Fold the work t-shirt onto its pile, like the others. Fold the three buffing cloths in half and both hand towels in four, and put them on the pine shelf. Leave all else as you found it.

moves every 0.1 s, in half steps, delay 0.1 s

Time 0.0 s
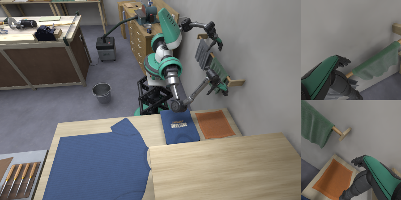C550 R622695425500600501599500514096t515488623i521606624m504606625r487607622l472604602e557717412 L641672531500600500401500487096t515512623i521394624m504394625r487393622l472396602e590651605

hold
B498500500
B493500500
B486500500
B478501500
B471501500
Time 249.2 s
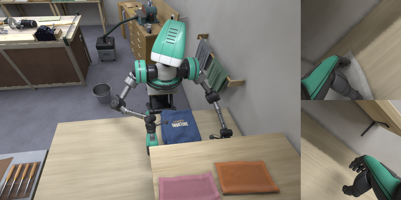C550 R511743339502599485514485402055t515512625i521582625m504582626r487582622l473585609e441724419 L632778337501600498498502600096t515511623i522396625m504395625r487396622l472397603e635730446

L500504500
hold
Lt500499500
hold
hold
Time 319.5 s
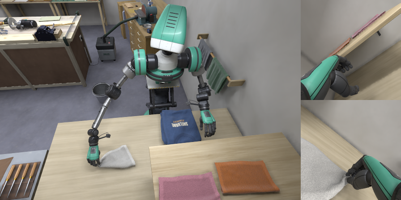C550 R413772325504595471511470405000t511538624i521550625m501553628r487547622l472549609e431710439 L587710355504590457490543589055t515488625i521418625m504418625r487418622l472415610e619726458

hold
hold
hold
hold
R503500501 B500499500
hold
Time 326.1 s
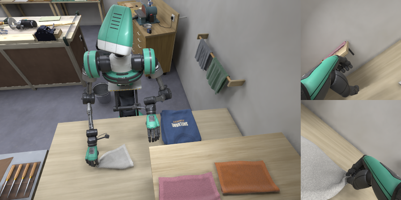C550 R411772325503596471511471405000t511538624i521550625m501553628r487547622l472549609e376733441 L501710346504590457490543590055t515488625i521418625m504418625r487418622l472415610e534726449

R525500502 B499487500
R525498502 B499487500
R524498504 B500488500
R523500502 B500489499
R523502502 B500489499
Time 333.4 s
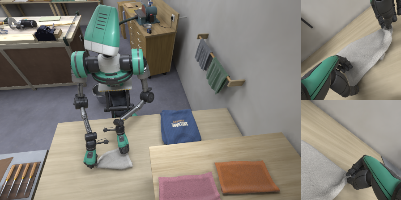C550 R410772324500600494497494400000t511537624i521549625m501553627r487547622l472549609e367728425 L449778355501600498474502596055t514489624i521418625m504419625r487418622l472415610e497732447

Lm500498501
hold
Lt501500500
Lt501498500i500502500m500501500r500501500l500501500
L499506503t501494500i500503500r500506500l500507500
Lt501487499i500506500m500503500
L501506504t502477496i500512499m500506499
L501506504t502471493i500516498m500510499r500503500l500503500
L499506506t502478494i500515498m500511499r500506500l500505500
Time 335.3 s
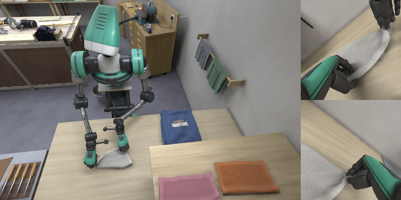C550 R410772324500600494497494400000t511537624i521549625m501553627r487547622l472549609e367728425 L448778357501600497474503596024t515472624i521434625m504432625r487433622l472432610e497732448

L500508507t503474490i500515496m500508498r500502500l500502499
Lt502478490i499514495m500508498r500502500l500502499
Lt502485493i499512496m500506499r500503500l500502500
L501506504i499512496l500502500
L502506506t502485493m500504499r500502500
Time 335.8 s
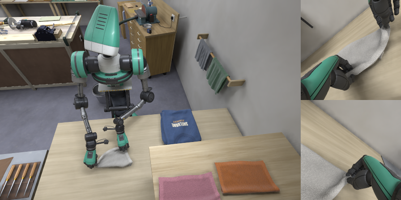C550 R410772324500600494497494400000t511537624i521549625m501553627r487547622l472549609e367728425 L448779357501600497474503596002t516455620i521439624m504438623r487439622l472436609e497732448

L500506507i500513496m500504499r500502500l501502500
Li500514496
L501508504t502484493m500505499l500502500
Lr500501500
Lt502483492i499514495r500501500l500502500
Li499515495m501505498r500502500
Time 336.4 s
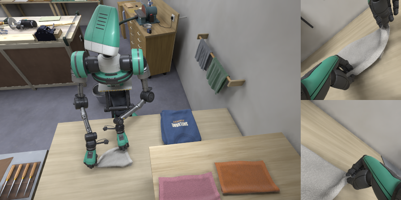C550 R410772324500600494497494400000t511537624i521549625m501553627r487547622l472549609e367728425 L448778358501600497474503596001t516455621i521439625m504440624r487442622l472440609e497733449

Lt502482491
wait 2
R499490498 L501494502503502501500
R500478500e487494492 L501478502500504500500l500501500
R502464499498498501500 L504458495i498516495m500505499
R502454499498496501500 L504442492499504498500
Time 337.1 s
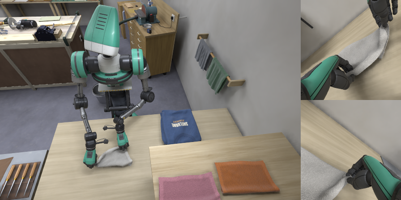C550 R410770323500600494497494400000t511537624i521549625m501553627r487547622l472549609e366728424 L448776358500600497475503597000t517455621i522440625m505440624r487443622l473441609e498732449

R502448499498496501500 L508436487497506499500m500505498r500501500
R503450498497496499500 L513438484497506499500t502480491i500516494m500506498r500502500l500501500
R505452497496496501500 L519442478496504498500
R507452496496496501500 L522446476494504499500l500501500
R507452496498496501500 L523448473496506501500t502480490i499517493l500501500
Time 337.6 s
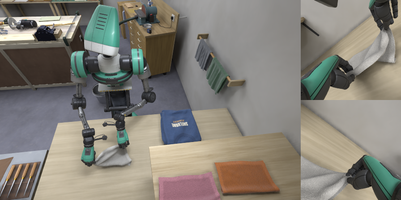C550 R410757323500600491501491400000t511538624i521549625m501553627r487547622l472549609e364726423 L451760354502600494479506598000t516455621i521440625m504441624r487445622l472443609e501730445

R508452495497496499500 L526448471497506499500r500501500l500501500e519480478
R508454495497496499500 L528448470494504499500m500507497e518480476
R507452496496496501500 L525450469494504499500e515482478
R505452497496496501500 L524450470494504499500
R503452498494496499500 L522448469493504500500
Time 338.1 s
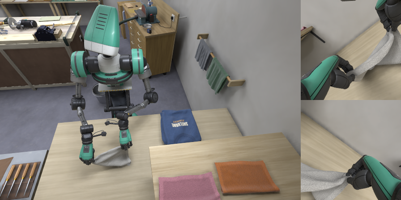C550 R413744321500599487505487401000t511538624i521549625m501553627r487547622l472549609e365724419 L458747346502599490484510598000t517455622i522440625m504441624r487446622l472444609e505725439

R504454499494496499500 L521450467492502498500
R504454499493496500500 L521450467492502498500
R506454498493496500500 L520452465492504498500
R504456499493496500500 L521452462492504498500
R504456499493496500500 L521452462491502501500
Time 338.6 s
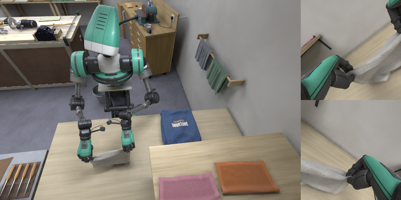C550 R414731321501598481508481402000t511538624i521549625m501553628r487547622l472549609e364722417 L464733336503598483487517598000t517455622i522440626m504441624r487446622l472444609e507721434

R504456499493498500500 L519454464491502501500
R503464501494498499500 L516464470493502500500
R501476502497498499500 L512474478494502499500
R500488500 L507488488
R499496498498500501500
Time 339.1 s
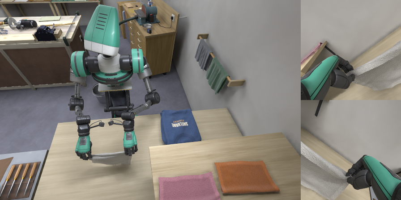C550 R415721320502597476511476404000t511538624i521549625m501553628r487547622l472549609e364720415 L469723327502597477489523597000t517455621i522440626m504441624r487446622l472444609e507716428

hold
R498500501500500500500
hold
hold
hold
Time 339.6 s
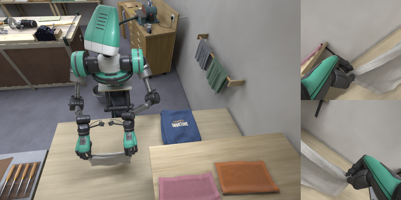C550 R415721320503597476511475404000t511538624i521549625m501553628r487547622l472549609e364720415 L469722327502597476490524597000t517455621i522440626m504441624r487446622l472444609e507716428

hold
hold
hold
L501500502
hold
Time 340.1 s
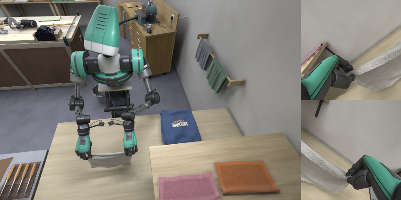C550 R415721320503597476511475404000t511538624i521549625m501553628r487547622l472549609e364720415 L469722327502597476490524597000t517455621i522440626m504441624r487446622l472444609e507716428

hold
hold
hold
hold
hold
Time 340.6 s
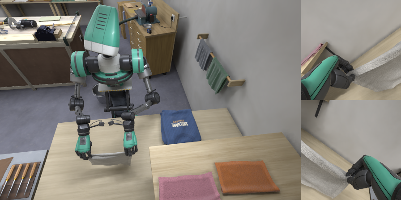C550 R415721320503597476511475404000t511538624i521549625m501553628r487547622l472549609e364720415 L469722327502597476490524597000t517455621i522440626m504441624r487446622l472444609e507716428

hold
hold
hold
hold
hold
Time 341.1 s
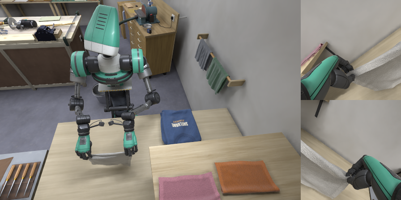C550 R415721320503597476511475404000t511538624i521549625m501553628r487547622l472549609e364720415 L469722327502597476490524597000t517455621i522440626m504441624r487446622l472444609e507716428

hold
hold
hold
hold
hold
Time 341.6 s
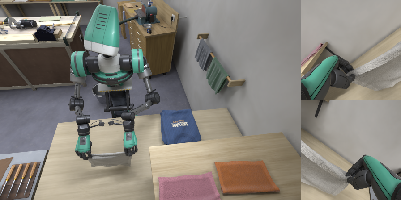C550 R415721320503597476511475404000t511538624i521549625m501553628r487547622l472549609e364720415 L469722327502597476490524597000t517455621i522440626m504441624r487446622l472444609e507716428

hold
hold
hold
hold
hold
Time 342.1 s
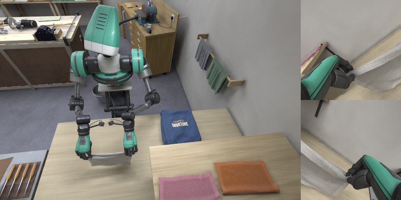C550 R415721320503597476511475404000t511538624i521549625m501553628r487547622l472549609e364720415 L469722327502597476490524597000t517455621i522440626m504441624r487446622l472444609e507716428

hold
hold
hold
R500504486 L504502488500498500500
R502508470 L506504472
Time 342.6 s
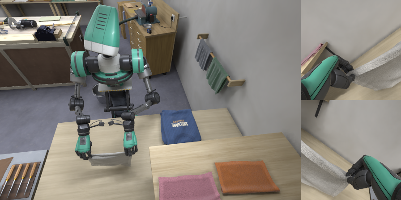C550 R415721320503597476511475404000t511538624i521549625m501553628r487547622l472549609e364720415 L469722327502597476490524597000t517455621i522440626m504441624r487446622l472444609e507716428

R503520460 L507512460
R504532459502498499500 L507524460499498498500
R501548480503500501500 L504542481502498499500
R497558507504500499500 L502554506504498499500
R495562522506500501500e484520523 L500560522506500501500
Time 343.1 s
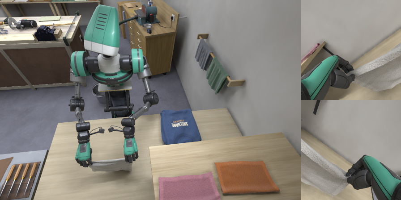C550 R416728312503597477511477403000t511538624i521549625m501553628r487547622l472549609e367718412 L470728318503597477489523597000t517455621i522440626m504442624r487446622l472444609e504714425

R494560528506500501500 L497562528506500501500e512520526
R494562530506500501500 L496562531506498501500
R495560532506500501500 L498560533506500501500
R494558535506500501500 L498558537507500500500
R495554539507500500500 L497554540507500500500
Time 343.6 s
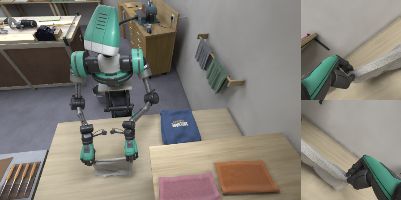C550 R415744320502598482511482402000t511538624i521549625m501553628r487547622l472549609e364724419 L469744326502598482488518598000t517455622i522440626m504442624r487446622l472444609e506719432

R494552542507500500500 L497552543506500501500
R494550545506500501500 L496552545506500501500
R493548548506500501500 L496550548507500500500
R492546550508500502500 L495546551507500500500
R492544550508500502500 L493542552507500500500
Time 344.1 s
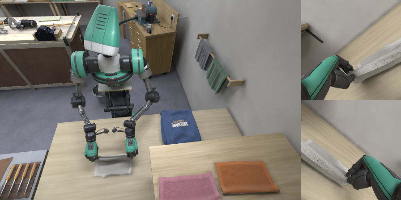C550 R414758331502599488511488401000t511538624i521549625m501553627r487547622l472549609e360729429 L468758338501599488488512599000t517455622i522440625m504442624r487446622l472444609e508725441

R493540552508500502500 L495540554508498502500
R493538555508500502500 L496538555510498501500
R492534558508500502500 L494534557510500501500
R493530559510500501500 L492530558508500502500i498517494
R493528559510500501500 L493528559510500501500e516506532
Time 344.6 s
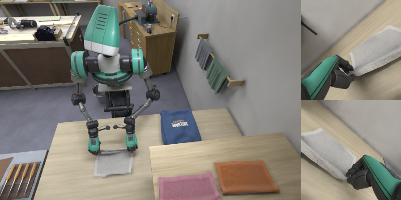C550 R412769346501600495511495401000t511538624i521549625m501552627r487547622l472549609e356733440 L466769352500600495488505599000t517455622i522440625m504442624r487446622l472444609e510729451

R492524560513500501500 L495524561512500500500
R492520560514498503500 L493520559513500501500t502479490l500501500
R494512549513498501500 L494514549513500501500i498518493
R494508535510500501500 L494506535510500501500
R495504518e492496503 L498502518507500500500r500501500
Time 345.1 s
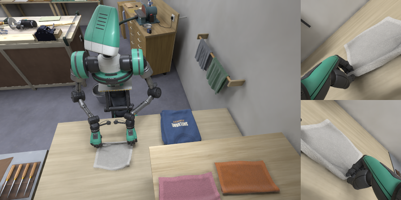C550 R410774362500600505512505401000t511537624i521549625m501552627r487547622l472549609e352735449 L464774368499600505488495599000t517455622i521440626m504442624r487446622l472445609e512731459

R499502506504500502500
R500500500
hold
L501500502
R499500503t506524491i498488495m503491495r500502500l500502500 Lt501485493i500515495m500505498r500499500l500499500
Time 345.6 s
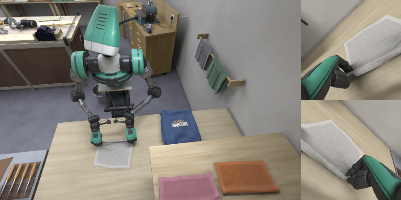C550 R409775365499600508511508401000t511537624i521549625m501552627r487547622l472549609e351734449 L463775371499600508488492599000t516455622i521440626m504442624r487447622l472445609e513731460

R499500506t505512496i499497498m503496496r500505500l499505500 L501498504t500500499i500506498m500501500r500495500l500495500
R498500508t504498500i500510501m503506498r500509500l499510500 L499498510t499513502i500498499m500495501r501493499l499490500
R498498511t505503500i501506501m502500498r500505500l500505500 L499498513500502500500t498511502i499500499m500498500r500494500l500494500
R497498514499500498500t505497500i500509499m502504498r500508500l500507500 L499498513t498515502i499493500m500493501r500491500l500492500
R499498513t503499500m501501498r500504500l501504500 L498496511t499506501i500497500m500498500r500495500l501497500
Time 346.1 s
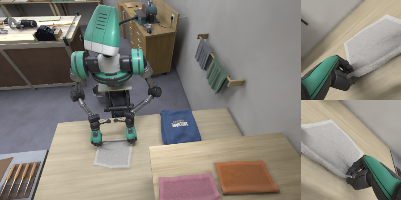C550 R409775366499600508511508401005t514537624i521555626m503557626r487554622l472557609e350734450 L463775373500600508488492599010t516465624i521440625m504439625r488441621l472437609e513731461

R500496512t502492499i500511498m501508498r500508500l500508500 L498494511498500501500t500508500i500492500m500493500r500492500l500493500
R499494510498500501500t500497500i500507500m501504499r500503500l500503500 L498494511t500501500i500498500m500498500r500498500l500498500
R499492510497500499500t499493500i500510499m501509499r500507500l500507500 L498492511498500501500t500506500i500494500m500493500r500493500l500493500
R499490510497500499500t499495500i500508500m500506500r500506500l500506500 L498490508497500499500t500502500i500498500m500498500r500498500l500498500
R499488506497500499500t499490500i500513500m499511501r500510500l501509500 L499490506497500499500t500507500i500493500m500493500r500493500l500493500
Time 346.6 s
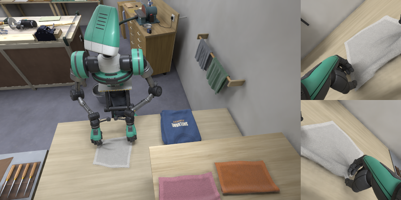C550 R409773369500600507511507401019t516531624i521566624m505565624r487562621l472564609e349734453 L463773376499600507489493599027t515474624i521432625m504432625r487432621l472430609e514731464

R499488503497500499500t499487500i500516500m499515501r501510500l501513500 L499488503497500499500t500511500i500489500m500489500r500489500l501491500
R500488500t500485500i500519499m499515500r501511500l500515500 L501488502497500499500t500512500i500488500m500488500r500488500l500488500
R500486500498500501500t500489500i500507500m500508500r500511500 L500488500l500492500
R500486500i500498501m500501500 L500486500498500501500
R499486498497500499500i500494502 L500486500
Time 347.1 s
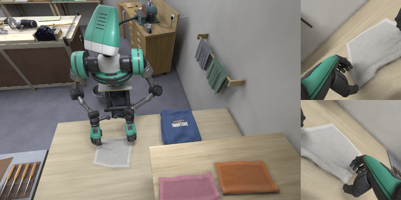C550 R409770370500600504511504401058t515513624i521589623m504584625r488579622l472584610e348734454 L463770376499600504489496599054t514487624i521419625m504418625r487418622l472416609e515731464

R499488498 L502488499499500498500
R499488498 L501488497
R499488496i500499500 L501488497498500501500
R501486494497500499500 L502486496498500501500
R501488494 L502488496
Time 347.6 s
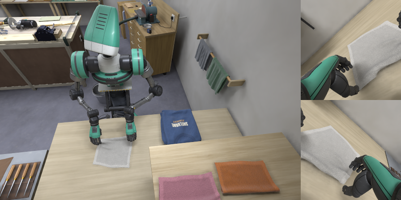C550 R408767369500600503511503401056t515511624i521583625m504583625r487583622l472585610e348734453 L463767376499600503488497599056t514489624i521418625m504418625r487417621l472415609e515730464

R499488496 L501488494497500499500
R499488496 L501488494
R498488494498500501500 L501488494
R500490493 L503490493
R500490493 L502490492
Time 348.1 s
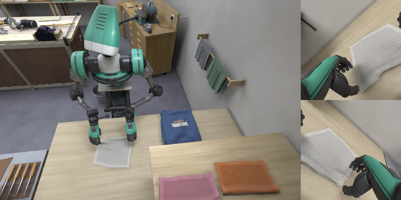C550 R408764368500600501511501401056t515511624i521582625m504583625r487583622l472585610e348734452 L463764374500600501489499599056t514489624i521418625m504418625r487417621l472415609e516730463

R500490493499500498500 L502490492497500499500
R500490493 L502490492
R501492494 L501492494
R501496494 L501494497
R501498497
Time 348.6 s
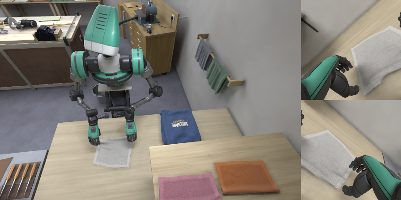C550 R409761366500600501511500401056t515511624i521582625m504583625r487583622l472585610e348734450 L464761372500600500489500599056t514489624i521418625m504418625r487417621l472415609e515730461

hold
L500500500
hold
L501500497
R498500497498502501500 L499500491500502500500
R497502492t500501500 L498502479500504500500
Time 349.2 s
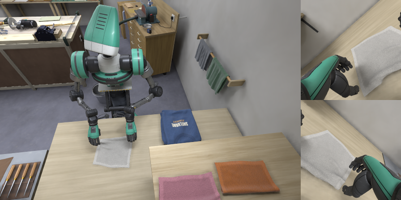C550 R408761365500600500511500401056t515511624i521582625m504583625r487583622l472585610e349734450 L464761372500600500489500599056t514489624i521418625m504418625r487417621l472415609e515730461

R496504486498506501500 L496504469500506500500
R495508482497508499500r500499500l500499500 L495508460497508499500t501499500i500501500m500501500r500501500l500501500
R494512480497508499500i500499500m500499500 L496512457497508499500
R493514483497508499500 L496514457497508499500
R493516483498510501500 L495516460497508499500
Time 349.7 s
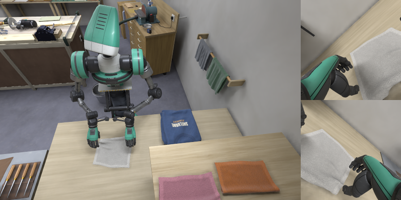C550 R407763361500600498505498400055t515512624i521582625m504582625r487582622l472584610e350734449 L463763362500600499495501600054t515488624i521418625m504418625r487418622l472416609e513729455

R493518483498510501500 L495518463498508501500
R495522482500508500500 L495522463498508501500e496492476
R495524482500508500500 L497526466498508501500
R496522486500506500500 L497524473
R499516491498504501500 L496516483498504501500
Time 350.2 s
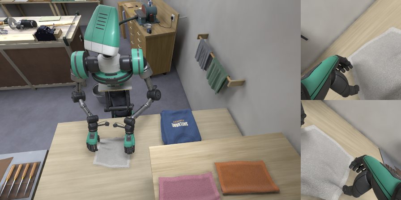C550 R406769356500600498497498400055t515512624i521581625m504582625r487582622l472584610e353735448 L462770352500600498503502600054t515488624i521419625m504418625r487418622l472416609e511728448

L497508492
R500502500
hold
hold
R500510500501502497500 L502510499
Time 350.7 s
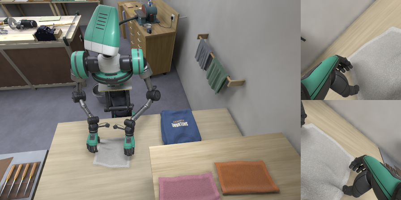C550 R406771355499600498496498400055t515512624i521581625m504582625r487582622l472584610e354735448 L461771350499600498504502600054t515488624i521419625m504418625r487418622l472416609e510728447

R499522498 L502522499
R499528498 L502526499502500499500
R500524500 L501524497
R500514500 L501514497
hold
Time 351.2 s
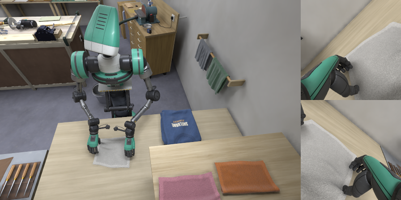C550 R406777355500600498495498400055t515512624i521581625m504582625r487582622l472584610e354735449 L462777350500600499504501600054t515488624i521419625m504418625r487418622l472416609e509728447

hold
R500500500
R500502500 L500502500
R500504500 L500506500
R500506500 L500506500
L500506500
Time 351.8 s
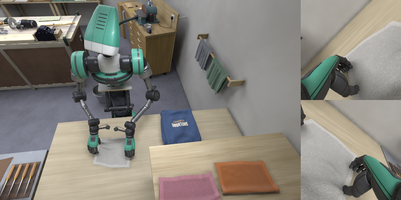C550 R406777355500600498495498400055t515512624i521581625m504582625r487582622l472584610e355735449 L462778350500600499504501600054t515488624i521419625m504418625r487418622l472416609e509728447

L500506500
R499506498 L500506500
hold
R500506500 L500506500t499500500
Rt500502501
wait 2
Ri500499500r500496500l500496500 Lt500497500i500502500m500501500r500505500l500505500
Rt501510499i500495500m500498500r500495500l500495500 Lt501489499i500506500m500503500r500506500l500506500
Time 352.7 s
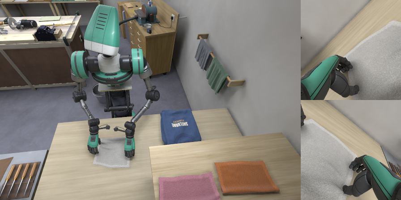C550 R406777355501600498495498400054t515512625i521581625m504582625r487582622l472583610e355735448 L462778350500600499504501600054t515488624i521419625m504419625r487418622l472416609e508728447

Rt502520497i500490499m500495500 L500508500t501481497i500510499m500505499
Rt502527494i500487498m500493499r500497500l500498500 Lt501481497i500510499m500506499r500503500l500503500
Rt502525494i500487498m500491499r500495500l500495500 L500506500t501484497i500510499m500507499r500505500l500504500
Rt500510498i500492499m500493499r500492500l500492500 Lt500495500i500505500m500505500r500506500l500506500
R499504498t500498501i500497500m500495500r500492500l500492500 Lt500501501m500504500r500506500l500506500
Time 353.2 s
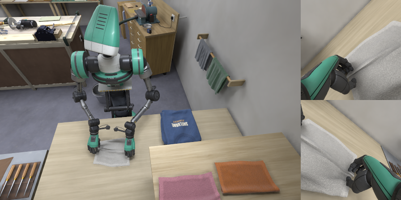C550 R406778355500600498495498400015t517539619i521566624m504573624r487574622l472576610e355735449 L462779350500600498504502600023t516467621i521430624m504426624r487427622l472425609e508728447

R498504501t499493503m500496501r500493500l500493500 L501506502t500504502m500503501r500506500l500506500
Rt499493503i500501501m500498501r500495500 Lt500505502m500502501
R498506501t499493502l501497500 Lt499505502r500503500l500503500
Rt499494502r500498500l501498500 Lr500502500l500502500
Rr500498500l500498500 Lt499505501i500500501m500501500r500502500
Rt500494502i500502501r500499500l500499500 Lr500501500
Rt500491502i500505501m500502501r500505500l500504500 Lt500508501i500497500m500498500r500496500l500496500
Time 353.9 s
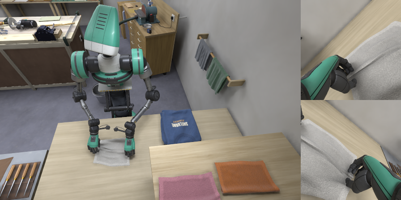C550 R406778355501600497495497400019t516533623i521565624m504569625r487564622l473566610e355735449 L462778349500600498504502600024t516470623i521431625m504430625r487435622l472433609e508728447

Rt499488502i500508501m500505501r500510500l500510500 Lt500510501i500495500m500496500r500491500l500492500
Rt499487502i500509501m500506501r500510500l500510500 Lt500510501i500494500m500495500r500490500l501491500
Rt499487501i500508500m500505500r500507500l500507500 Lt500509501i500495501m500496501
Rt500487501i500506500m500504500r500503500 Lt500509501i500496501m500497501
Rt500488501 Lt500509501
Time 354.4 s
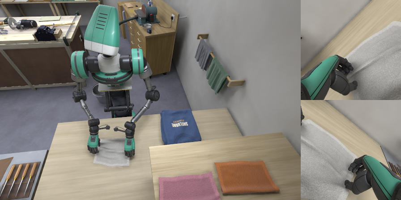C550 R406778355501600497495497400033t515526624i521573625m504574625r487574622l472576610e355735449 L462778349500600498504502600035t515476624i521427625m504426625r487425622l473424609e508728447

R501508502t500489501i500503501 Lt500508501
Rt500498501i500501501r500496500l500497499 L501508502t500499500i500502499m501500500r500505500l500504500
Rt501508500i500497500m500498500l500496499 Lt501492499i500505499m500502500r500507500l500506500
R499508503t501517497i500492498m500495499 L501506502t501486498i500507499m500503499
Rt502523494i500489497m500493498r500498500 Lt502482497i500509499m500504499
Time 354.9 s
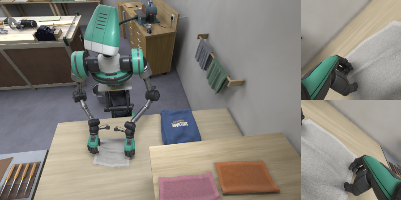C550 R406777355501600498495498400040t515521624i521575626m504576625r487572622l472574609e355735449 L462778350500600498504502600038t515479624i521427625m504425625r487429622l473427609e508728447

R499506498t502523492i500488497m500492498r500497500l500498500 Lt502479495i500511498m500506499l500502500
Rt501512496i500492499r500496500l500496500 L500506500t501487496m500506499r500503500l500503500
R500504500t500500501i500497500m500497500r500496500 Lt500496499i500505499m500504500r500504500l500504500
Rt500494504i500500501m500499501r500496500l500496500 L499506503t499505502i500502500r500505500l500504500
R499506503t499492504i500502501l500497500 Lt499507503i500500501m500500501l500503500
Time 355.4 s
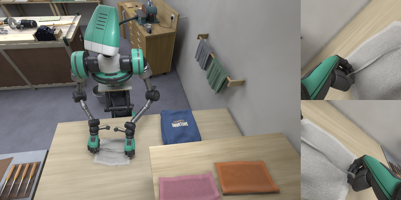C550 R406778355500600498495498400006t516544619i521563623m504567623r487567622l472570609e355735449 L462779349500600498504502600008t517458620i521436624m504433624r487434622l473432609e508728447

Rt499493503m500500501r500497500l500497500 L501506502t499507503l500503500
Rt499493502i500502501l500497500 Lt499506502i500499501m500500501r500502500
Rt499493502 L501508502r500502500l500502500
Rt499493502i500502501m500500501 Lt500505501r500501500
Rt500491502i500503501r500502500l500502500 Lt500506502i500497501m500499501r500497500l500497500
Rt500489502i500504501r500504500l500505500 Lt500509502i500496501r500494500l500494500
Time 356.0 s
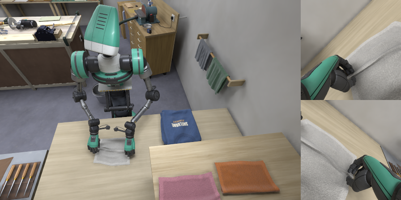C550 R406778355501600497495497400013t515538622i521564624m504568624r487563622l472565609e355735449 L462778349500600498504502600015t516465623i521437625m504434625r487438622l473436609e508728447

Rt500489502r500505500l500505500 L501508502i500495501m500498501r500494500l500493500
Rt499489502m500501500 Lt499509501r500496500
Rt499489502i501503501 L501508502t499509501i500495500
Rt499489503i501503501 Lt499509501m500498500
Rt500489503i501503501m499501501 Lt500508501i501496500
